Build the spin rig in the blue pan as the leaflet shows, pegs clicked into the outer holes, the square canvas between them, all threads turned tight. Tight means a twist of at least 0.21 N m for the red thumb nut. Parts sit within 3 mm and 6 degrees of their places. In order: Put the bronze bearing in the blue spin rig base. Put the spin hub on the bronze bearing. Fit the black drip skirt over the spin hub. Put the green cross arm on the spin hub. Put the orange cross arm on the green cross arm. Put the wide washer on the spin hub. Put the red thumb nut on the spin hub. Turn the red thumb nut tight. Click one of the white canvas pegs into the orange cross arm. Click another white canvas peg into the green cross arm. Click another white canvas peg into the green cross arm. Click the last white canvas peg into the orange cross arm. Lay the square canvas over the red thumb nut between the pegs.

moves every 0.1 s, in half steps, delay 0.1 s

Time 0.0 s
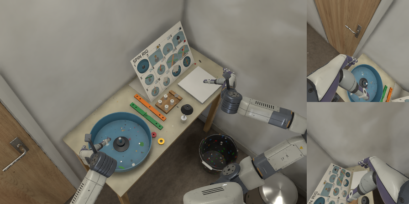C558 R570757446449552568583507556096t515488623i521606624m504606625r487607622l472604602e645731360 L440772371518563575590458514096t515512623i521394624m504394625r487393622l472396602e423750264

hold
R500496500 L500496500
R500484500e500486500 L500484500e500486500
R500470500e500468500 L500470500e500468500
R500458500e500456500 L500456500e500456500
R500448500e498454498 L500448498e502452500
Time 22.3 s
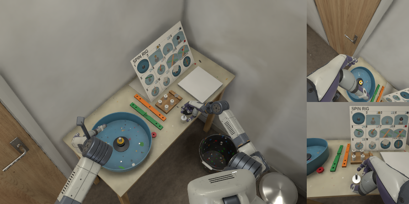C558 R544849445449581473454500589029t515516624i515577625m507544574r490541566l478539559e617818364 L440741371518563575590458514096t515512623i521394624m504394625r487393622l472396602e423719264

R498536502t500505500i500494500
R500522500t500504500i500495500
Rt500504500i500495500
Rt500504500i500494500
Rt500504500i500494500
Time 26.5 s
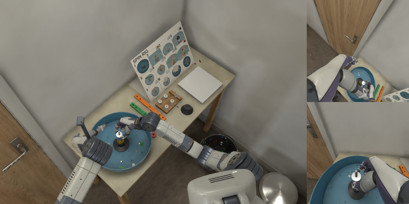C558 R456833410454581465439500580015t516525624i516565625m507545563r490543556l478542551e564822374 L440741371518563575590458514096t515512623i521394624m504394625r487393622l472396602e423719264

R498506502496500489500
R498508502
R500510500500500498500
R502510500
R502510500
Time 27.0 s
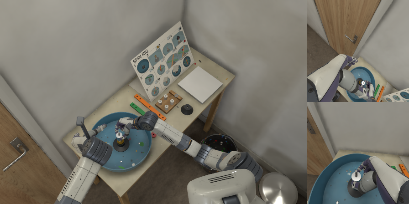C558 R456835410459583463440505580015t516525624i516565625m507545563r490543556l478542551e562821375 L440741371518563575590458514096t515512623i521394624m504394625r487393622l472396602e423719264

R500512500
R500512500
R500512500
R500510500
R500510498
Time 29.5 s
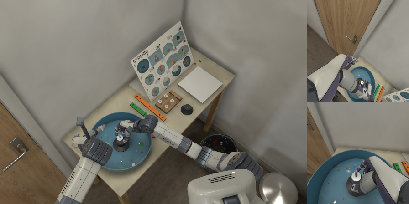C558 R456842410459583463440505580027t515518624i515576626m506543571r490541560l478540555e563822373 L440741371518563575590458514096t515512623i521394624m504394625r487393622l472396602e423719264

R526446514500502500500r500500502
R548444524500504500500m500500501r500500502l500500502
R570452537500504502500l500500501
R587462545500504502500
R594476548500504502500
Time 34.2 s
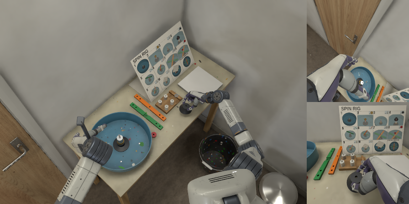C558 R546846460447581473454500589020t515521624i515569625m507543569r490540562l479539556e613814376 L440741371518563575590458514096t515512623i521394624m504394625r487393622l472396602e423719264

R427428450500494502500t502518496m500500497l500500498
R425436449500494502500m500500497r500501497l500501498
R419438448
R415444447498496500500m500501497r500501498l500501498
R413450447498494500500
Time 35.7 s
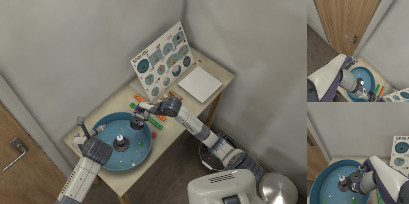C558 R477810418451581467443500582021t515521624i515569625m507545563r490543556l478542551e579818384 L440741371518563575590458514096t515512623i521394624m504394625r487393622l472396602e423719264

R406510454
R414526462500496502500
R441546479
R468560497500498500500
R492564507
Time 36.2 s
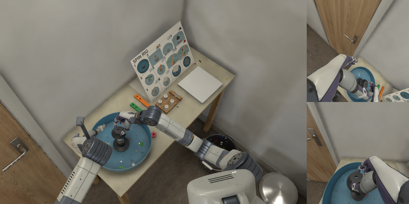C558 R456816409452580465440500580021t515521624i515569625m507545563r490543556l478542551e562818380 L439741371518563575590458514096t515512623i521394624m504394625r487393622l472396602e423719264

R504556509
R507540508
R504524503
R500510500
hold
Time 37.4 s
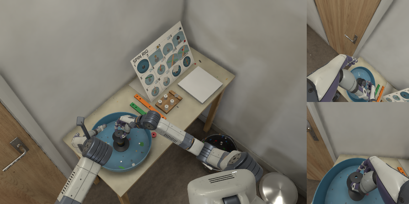C558 R456828411452581465440499580021t515521624i515569625m507545563r490543556l478542551e565820377 L440741371518563575590458514096t515512623i521394624m504394625r487393622l472396602e423719264

R500512500
R500512500
R500512500
R500510500
R500510500
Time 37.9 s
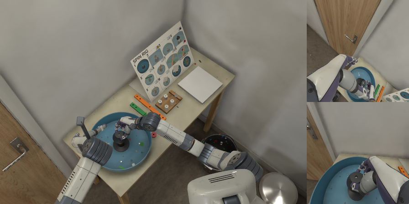C558 R456832411452581466440498580021t515521624i515569625m507545563r490543556l478542551e565821376 L440741371518563575590458514096t515512623i521394624m504394625r487393622l472396602e423719264

R500510500
R500512500
R500512500
R500512500
R500512500
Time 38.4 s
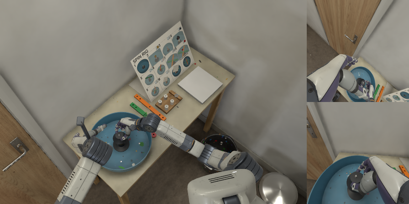C558 R456834411452581466440498580021t515521624i515569625m507545563r490543556l478542551e566822375 L440741371518563575590458514096t515512623i521394624m504394625r487393622l472396602e423719264

R500512500
R500510500
R500510500
R500512500
R500512500
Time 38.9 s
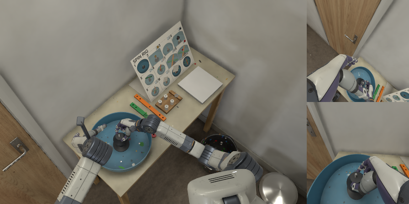C558 R456838411452581466440499580021t515521624i515569625m507545563r490543556l478542551e566822374 L440741371518563575590458514096t515512623i521394624m504394625r487393622l472396602e423719264

R500508500
R500504500
hold
hold
R500500500t500509498i501491498
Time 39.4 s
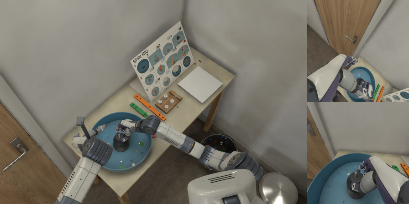C558 R456839411452581466440499580021t515521624i515569625m507545563r490543556l478542551e567822374 L440741371518563575590458514096t515512623i521394624m504394625r487393622l472396602e423719264

R500498500t499500500i500499500
Rt500498500i500502500
R500496500t500496500i500504500
R500484500t500494500i500508500m500499503r500499502l500499501
R500468500i500508500m500499506r501497503l501497503
R500462500t500499500i500505500r500498506l501498505
R500466500m500500506r500499504l501499503
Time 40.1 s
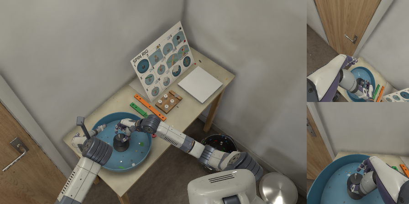C558 R456836411452581466440499580031t515514624i515577625m507544565r490541558l478540552e566822375 L440741371518563575590458514096t515512623i521394624m504394625r487393622l472396602e423719264

R500482500m500500506l500500502
Rm500499505r500500502l500500502
R500500500
Rr500500502
Rr500500502l501500502
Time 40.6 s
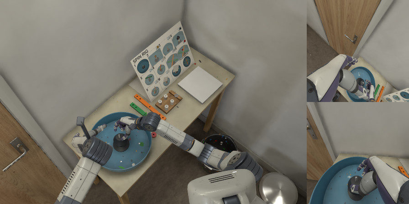C558 R456831411452581466440499580031t515515624i515578625m507543574r490540563l478539557e565821376 L440741371518563575590458514096t515512623i521394624m504394625r487393622l472396602e423719264

Rt500497501i501504501m499500505
Rt500489501i503513501m499502521r500500502
Rt500480500i505520500m498523542
Rt500477498i506519499m500555545l500500501
Rt500482498i506515498m501554530r500500501
Rm502538510
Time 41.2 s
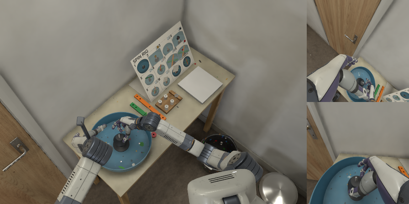C558 R456831411452581466440499580068t515497625i520598626m504563616r490540565l479539559e565821376 L440741371518563575590458514096t515512623i521394624m504394625r487393622l472396602e423719264

Rm501518500
Rm500509499
hold
hold
hold
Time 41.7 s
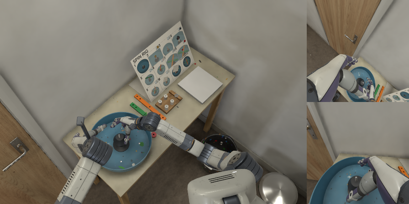C558 R456831411452581466440499580096t515488623i523605625m506606625r490540566l479539560e565821376 L440741371518563575590458514096t515512623i521394624m504394625r487393622l472396602e423719264

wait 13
R502498500500502500500t500502501i500498501m500499500
R520488502499510496500t500517502i500488501m500488500
R540480506500520490500
R550480513499528485500t500513501i500489500m500488500
R554486517499532484500i501491499m500488500
R555492522500534482500i500490500m500488500
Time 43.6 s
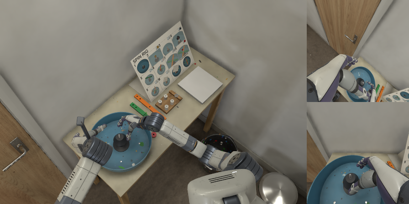C558 R464828413454584473454503589073t515505627i523591626m506593625r490540566l479539560e567822375 L440741371518563575590458514096t515512623i521394624m504394625r487393622l472396602e423719264

R554498526498534481500t500500498i500489500m500488500
R553502528498536481500t500506499i500488500m500488500
R553506530500536482500t500509500i500489500m500488500
R551510531500534482500t500510500i500495500m500495500
R548512535498534481500t500510500i500495500m500495500
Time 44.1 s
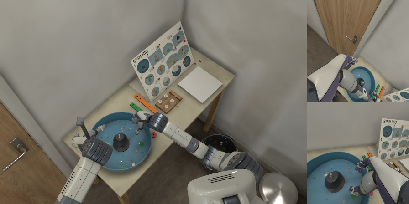C558 R479828420461591486485508598048t515511625i524574626m506574625r490540566l479539560e569823373 L440741371518563575590458514096t515512623i521394624m504394625r487393622l472396602e423719264

R546514536498536481500t500510500
R544518534500534482500t500500499
R544522536500534480500t501506499i500495499m500495499r500500499l500500499
R541524537500536482500t500503499i500499499m500499499r500500499l501500500e491490514
R539524537500536482500t501510499i500496499m500496499r500500498l500500499
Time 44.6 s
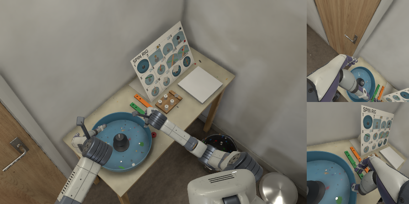C558 R491833430474596496518509598034t515520624i524568625m506569625r490540566l479539559e567822375 L440741371518563575590458514096t515512623i521394624m504394625r487393622l472396602e423719264

R537528538498534481500t500502500i500503500m500502500r500500501l500500501
R533532540498534481500t500503500i500499500m500499500r500500501l500501500
R528536541500536482500t499498501i500503501m500503501l500500501
R519540537500536482500
R509544535499534484500
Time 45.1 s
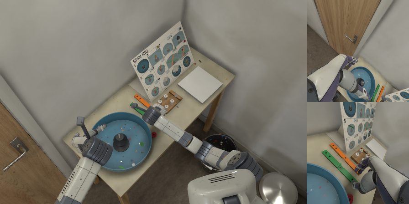C558 R501841440489599501550505587030t515525624i524569625m506569625r490540566l478539560e562819378 L440741371518563575590458514096t515512623i521394624m504394625r487393622l472396602e423719264

R492548529499532484500t500499500
R479548522499528485500
R477532512500516490500
R483518503
hold
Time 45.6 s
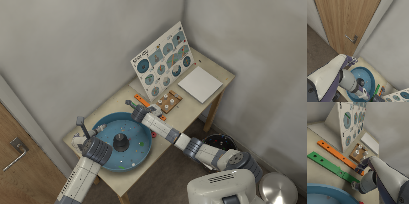C558 R498852446502600501568498573032t515523624i524570626m506571625r490540566l478539560e549813380 L439741371518563575590458514096t515512623i521394624m504394625r487393622l472396602e423719264

hold
hold
hold
R500520502
R500540502500502502500t500505500i500494500m500495500
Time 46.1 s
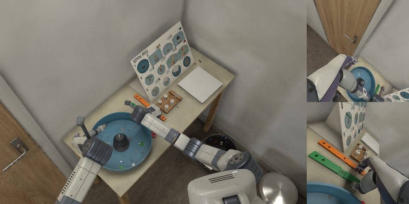C558 R498852446501600501568498574032t515523624i524570626m506571625r490540566l478539560e548813379 L440741371518563575590458514096t515512623i521394624m504394625r487393622l472396602e423719264

R500544500
R500534500t500505500i500494500m500495500
R500518500t500504500i500494500m500495500
R500508500t500499500i500499500m500495500
Rm500497500
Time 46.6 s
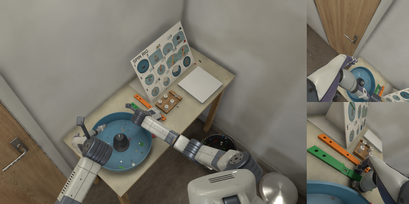C558 R498861446501600501568499573022t515528625i524564626m506564626r490540566l478539560e548814378 L440741371518563575590458514096t515512623i521394624m504394625r487393622l472396602e423719264

Rt501510497i499495498m500497498r500500499l501500499
Rt502520494i499490497m500494496r500500497l501500497
Rt502526491i498487496m500490495
Rr500500497l501500497
Rt502523492r500500497l501500497
R500496500
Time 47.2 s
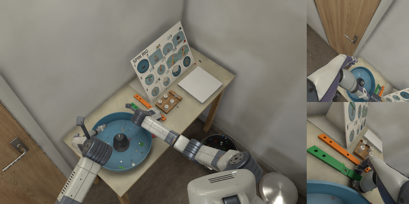C558 R498861446501600501568499573019t515529624i524563625m507563625r490540563l479539557e548814378 L440741371518563575590458514096t515512623i521394624m504394625r487393622l472396602e423719264

R499480504500496500500r500500497l500500498
R498462508502490500500r500500497l500500498
R497456514502480500500
R498456518500472500500r500501498l500501498
R494458517500466500500e530498523
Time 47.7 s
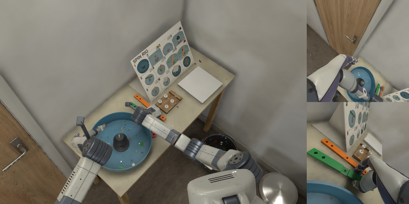C558 R497855448500600502563498578019t515529624i524563626m507563625r490540559l479539553e550814379 L440741371518563575590458514096t515512623i521394624m504394625r487393622l472396602e423719264

R491458514500462502500
R490460510500462502500r500501498l500501499
R489460506500462502500
R485460503500462502500
R484460501500462502500r499502499l500501499
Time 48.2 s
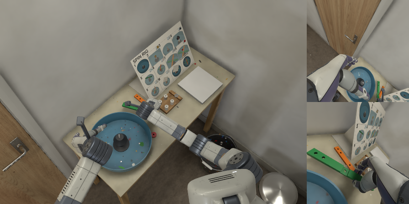C558 R495844451499600501534499594019t515529624i524563626m507563625r490541557l478541551e557813384 L440741371518563575590458514096t515512623i521394624m504394625r487393622l472396602e423719264

R480460498500462500500
R478462495500464500500
R477464493500462502500
R478466489500462502500
R478466489500462502500
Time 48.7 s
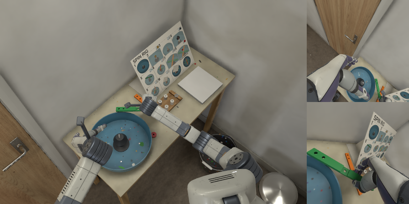C558 R490834450499600500500500600019t515529624i524563626m507563625r490543556l478542551e560812388 L440741371518563575590458514096t515512623i521394624m504394625r487393622l472396602e423719264

R474466486500462502500
R473468484500462502500
R473470482500462502500
R473472482500464502500
R474474480500464502500
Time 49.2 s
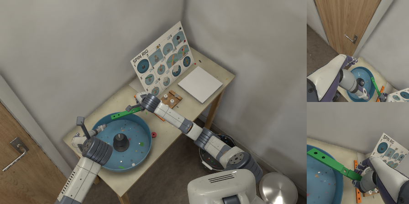C558 R483826447498600499465500594019t515529624i524563626m507563625r490543556l478542551e562809391 L440741371518563575590458514096t515512623i521394624m504394625r487393622l472396602e423719264

R472476480498462502500
R472476478498462502500
R472478478500462502500e499484514
R470480475500462502500e497484514
R470482477500464502500
